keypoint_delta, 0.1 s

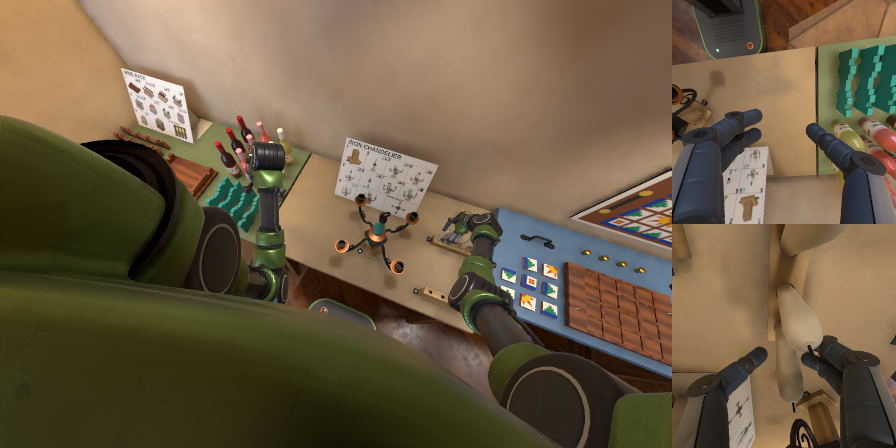R 489 930 379, -20 98 -2, -20 -7 -98, 36, tips 0 -27 145, 12 26 147, -12 26 147. L -230 681 435, 3 100 -3, -83 4 56, 48, tips 0 33 146, 12 -32 147, -12 -32 146. Base. Camera 1828, 0 91 42, 100 0 0

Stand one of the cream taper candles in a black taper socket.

R500500500499499496501500505t500503500i500496500m500496500 L500500500496500503504500498t500500500i500500500m500499500 B500500500
